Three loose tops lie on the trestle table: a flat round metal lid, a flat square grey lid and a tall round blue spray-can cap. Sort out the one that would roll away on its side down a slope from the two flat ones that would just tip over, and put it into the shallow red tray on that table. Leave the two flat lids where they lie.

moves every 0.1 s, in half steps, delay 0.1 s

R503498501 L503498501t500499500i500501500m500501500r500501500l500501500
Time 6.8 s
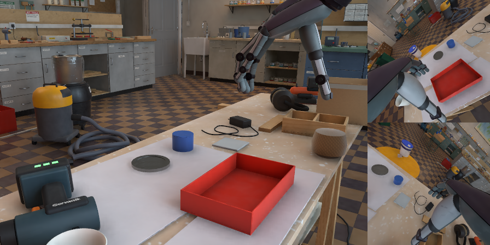C516 R571512497500600500417500556114t515476637i521609641m504609641r487610636l472611618e680423468 L543524394500600500583500444114t515524637i521391641m504391640r487390636l472389618e636422346

L497500512t500489502i500512500m500512500r500512500l501510503
L487504534
L475510562501502502500t500490502i500511500m500511500r500511500l500508501
L464516586t500490501i500501500m500501500l500504500
L457520605t500481502i500507501m500503500
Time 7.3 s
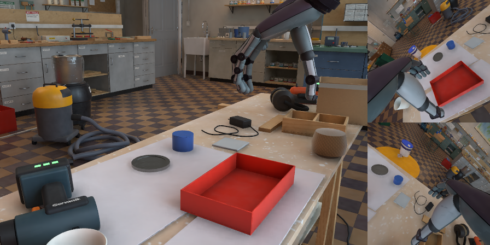C516 R571512497500600500417500556114t515476637i521609641m504609641r487610636l472611618e680423468 L540526400500600500583500444095t515513640i521403641m504403641r488403636l473400621e632422348

L450524619502502504500t500494501i500503500m500502500
L447526627t500491501i500508500m500505500
L446528629502502504500t500512498i500497499m499500500
L445530632503502503500m500499500
L444530630503504503500
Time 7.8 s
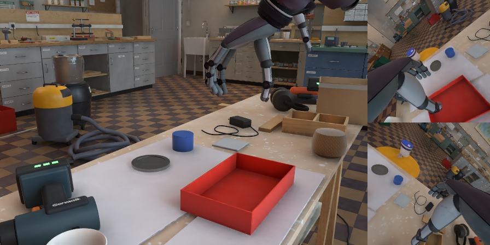C516 R571512497500600500417500556114t515476637i521609641m504609641r487610636l472611618e680423468 L529531425499600500582501443083t515505641i521407641m504406641r488404636l473401621e615427358

L444532630
L444534630502504504500
L444536630
L443540628502502505500
L444544626
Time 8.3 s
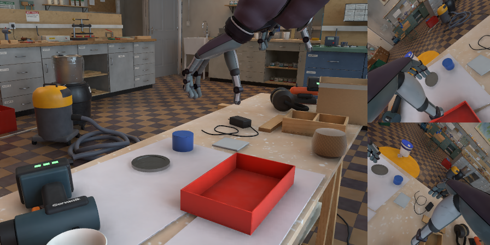C516 R571512497500600500417500556114t515476637i521609641m504609641r487610636l472611618e680423468 L517539451499600501580502441092t515512639i521404640m504405641r488404636l473401621e599437376

L445548623502502504500
L445554623502502504500
L446560620502502504500e444612584
L452566609502502504500
L459568595
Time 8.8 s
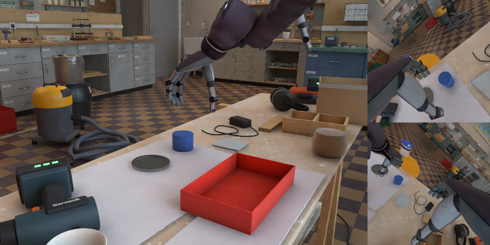C516 R571512497500600500417500556114t515476637i521609641m504609641r487610636l472611618e680423468 L506550476497600502580504440092t515512639i521404640m504405641r488404636l473401621e587455394

L467566574
L474558555
L484542533
L493524518
hold
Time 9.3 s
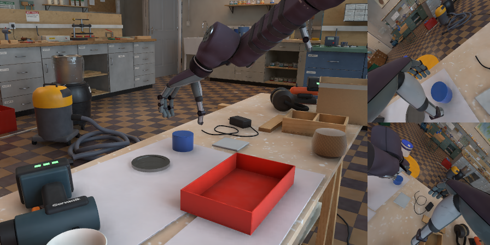C516 R571512497500600500417500556114t515476637i521609641m504609641r487610636l472611618e680423468 L500562489497600502579504439092t515512639i521404640m504405641r488404636l473401621e582474406

hold
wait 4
L502496499
L504494498
hold
hold
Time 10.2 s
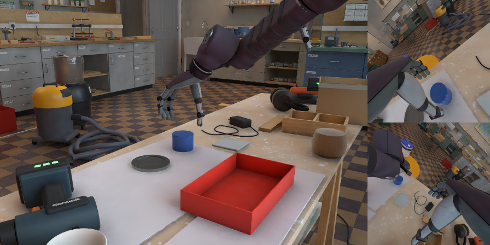C516 R571512497500600500417500556114t515476637i521609641m504609641r487610636l472611618e680423468 L500563490496600503579505439092t515512639i521404640m504405641r488404636l473401621e582475407

hold
L502502499t500497500i500502500m500501500r500501500l500501500
L502522499t500495501r500504500l500504500
L502546499t500491501i500504500m500502500l500504500
L502566499t500497500i500502500m500501500r500503500
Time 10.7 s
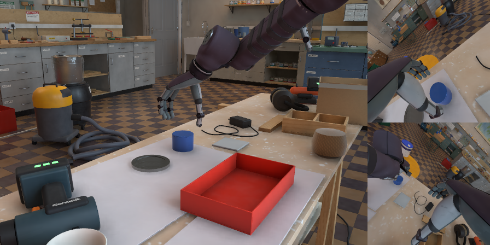C516 R571512497500600500417500556114t515476637i521609641m504609641r487610636l472611618e680423468 L500565490496600503579505439088t515508640i521406640m504405641r488406636l473404621e582475407

L503576501503502501500t500495501i500503501m500501500
L504566498t500503499i500501500m500503500
L504552498i500501500
L504528498t500503499
hold
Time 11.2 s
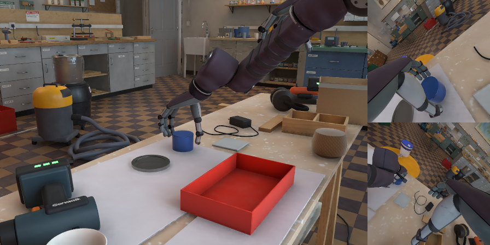C516 R571512497500600500417500556114t515476637i521609641m504609641r487610636l472611618e680423468 L500577490496600504579505439082t515506640i521409640m504408641r488408636l473406621e581482411

L502502499
L502500499t500493500i500506500m500506500r500506500l500505500
Lt500487500i500512500m500512500r500512500l500511500
Li500512500m500512500r500512500l500511500
Lt500489500i500512500m500512500r500512500l500511500
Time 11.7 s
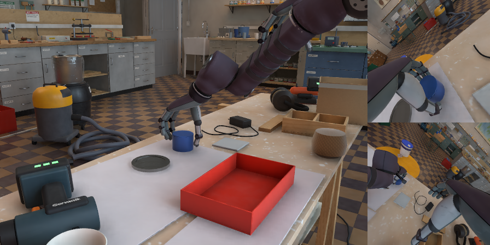C516 R571512497500600500417500556114t515476637i521609641m504609641r487610636l472611618e680423468 L500579490496600504579506439066t515498639i521417641m504417641r488416636l473413621e581483412

Lt500492500i500505500m500505500r500505500l500504500
Lt500503500i500499500m500500499r500505500l500506500
Lt500499500i500501499m500500499r500503500
Lt500495500i500504499m500502499
Lt500491500i500505499
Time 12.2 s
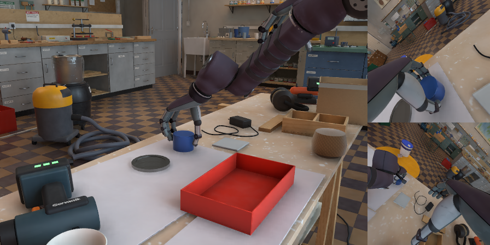C516 R571512497500600500417500556114t515476637i521609641m504609641r487610636l472611618e680423468 L500579490496600504579506439059t515496639i521422640m504421640r488426636l473423621e581483412

Lm500503500
Lt500491499i500507499m500506499r500503500l500503500
Li500508499m500507499l500504500
Lt500491499r500503500
Li499508499
hold
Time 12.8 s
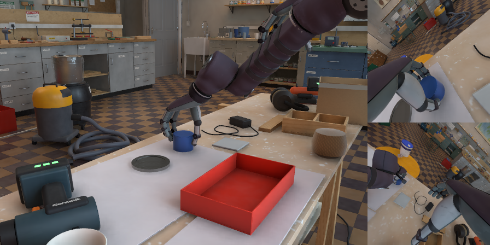C516 R571512497500600500417500556114t515476637i521609641m504609641r487610636l472611618e680423468 L500579490496600504579506439054t515493640i521424640m504423640r488429636l473427621e581483412

L504488498t500493499i499507499
L504472498t500494499i500506499
L503446497t500495500
L506424493498498501500e499460472
L507414486i500505500m500504500e502450466
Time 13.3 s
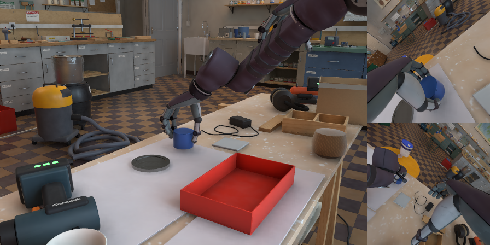C516 R571512497500600500417500556114t515476637i521609641m504609641r487610636l472611618e680423468 L500576490496600504579506439054t516493640i521424640m504424640r488429636l473427621e582480411

L511414480
L511430480i500504500
Lm500503499
L506480493
Lt499495499
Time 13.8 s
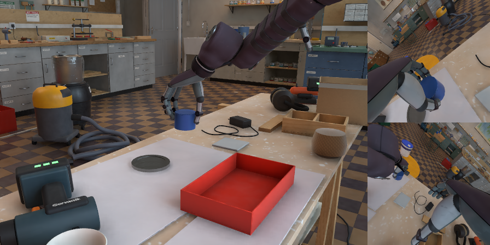C516 R571512497500600500417500556114t515476637i521609641m504609641r487610636l472611618e680423468 L501561487495600503579506440055t516494640i521425641m504424641r488430636l473427621e583470405

hold
hold
L513492479
L522486455500498500500
L535480427500496500500
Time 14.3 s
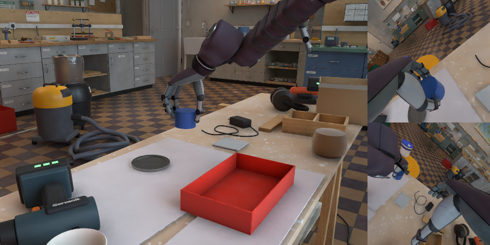C516 R571512497500600500417500556114t515476637i521609641m504609641r487610636l472611618e680423468 L502560486496600503579505439054t515493640i521425641m504423641r488430636l473427621e583469404

L542478407500494500500
L543480404500492500500e544416471
L542486407501492497500
L541492411
L546494403500494496500
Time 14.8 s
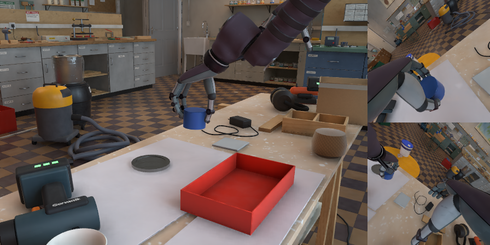C516 R571512497500600500417500556114t515476637i521609641m504609641r487610636l472611618e680423468 L508556470494600503582506442054t515493640i521425641m504423641r488430636l473427621e590453398

L550492392501492497500
L553492384500492500500
L556494381500492500500
L555500379500492500500
L555506379501492497500
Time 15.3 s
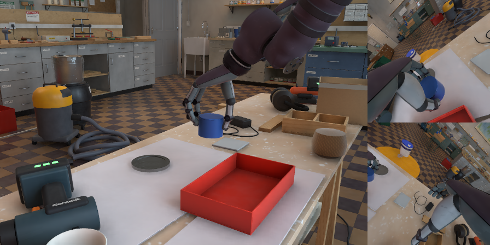C516 R571512497500600500417500556114t515476637i521609641m504609641r487610636l472611618e680423468 L518555448495600502585505447054t515493640i521425641m504423641r488430636l473427621e590446373

L554516380501494497500
L552528385499494498500
L547552400e498528402
L538572419e478560402
L526584447e462584410
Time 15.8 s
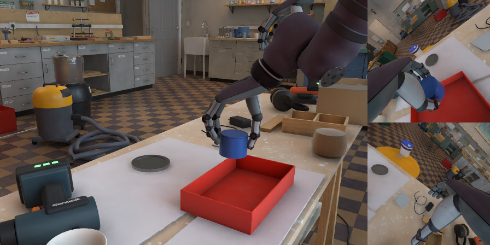C516 R571512497500600500417500556114t515476637i521609641m504609641r487610636l472611618e680423468 L528559425495600502587505451054t515493640i521425641m504423641r488430636l473427621e593445352

L513580470e457592427
L508564488e464582448
L504546494e472564467
L504526498e485540481
L502512499e491520491
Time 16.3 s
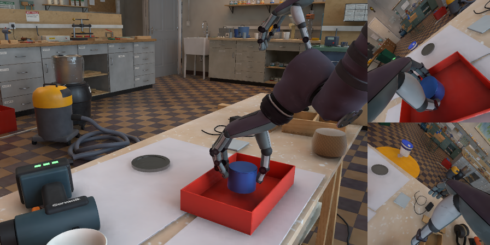C516 R571512497500600500417500556114t515476637i521609641m504609641r487610636l472611618e680423468 L531575417496600502587504451054t515493640i521425641m504423641r488430636l473427621e586461338

L503504501501500502500e497508497
hold
hold
L502498499t501495500i499505499
hold
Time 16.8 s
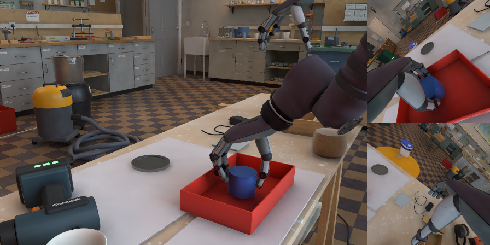C516 R571512497500600500417500556114t515476637i521609641m504609641r487610636l472611618e680423468 L531576417495600502587505451054t515493640i521425641m504423641r488430636l473427621e585463336

L502500499
L502504499
L503508501
L503512501
L503514501e491526489
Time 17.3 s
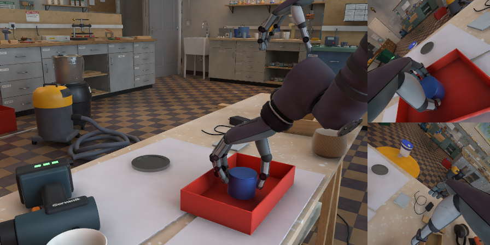C516 R571512497500600500417500556114t515476637i521609641m504609641r487610636l472611618e680423468 L531577417495600502587505451055t516494640i521425641m504424641r488430636l473427621e585464336

L502514499e491530484
L503498501e499500503
L502496499t499494499i500504499
hold
hold
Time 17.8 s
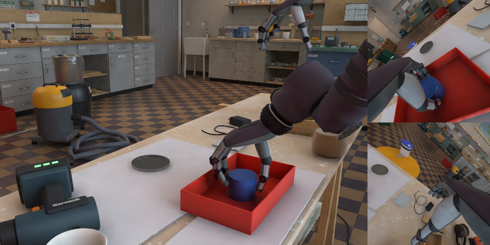C516 R571512497500600500417500556114t515476637i521609641m504609641r487610636l472611618e680423468 L531579417495600502587505451055t516494640i521425641m504424640r488430636l473427621e584466336

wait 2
Lt499496499
Lt499498500i500502500m500501500
Lt500501500i500499500m500499500r500499500
Lt500503500i500497500m500497500r500497500l500497500
Lt500504500i500495500m500495500r500495500l500495500
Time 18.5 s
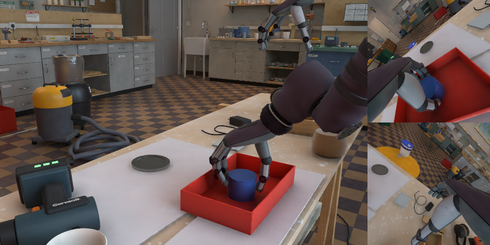C516 R571512497500600500417500556114t515476637i521609641m504609641r487610636l472611618e680424468 L531578417495600502587505451056t516494640i521424641m504423641r488429636l473427621e584465336

Lt500511500i500488500m500488500r500485500l500483500
Lt500509500i500491500m500491500r500485500l500484500
Lt500505500m500495500
hold
L503484501t500503500i500496500m500497500r500495500l500496500
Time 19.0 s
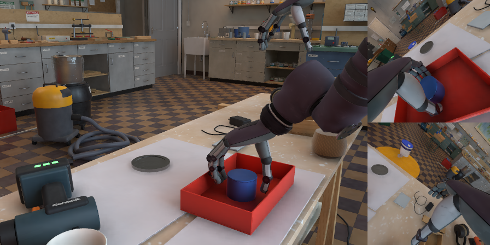C516 R571512497500600500417500556114t515476637i521609641m504609641r487610636l472611618e680424468 L531578417495600502587505451078t515505640i521413641m504412641r488412636l473409621e584465336

L503468501
L504440500
L508420499t500503500i500496500m500496500r500497500l500496500
L512396497t500508500i500492500m500491500r500492500l500494500
L517380494
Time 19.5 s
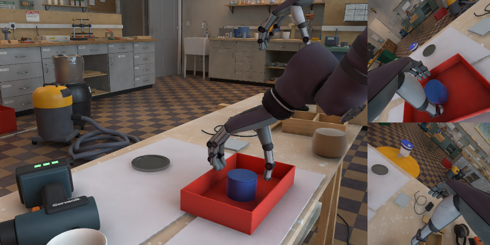C516 R571512497500600500417500556114t515476637i521609641m504609641r487610636l472611618e680424468 L531569417495600503587505451087t515509640i521407641m504407641r487407636l473404621e588458337

L527376492i500495500l500496500
L536378488l500497500
L543396488
L544418485
L534446489
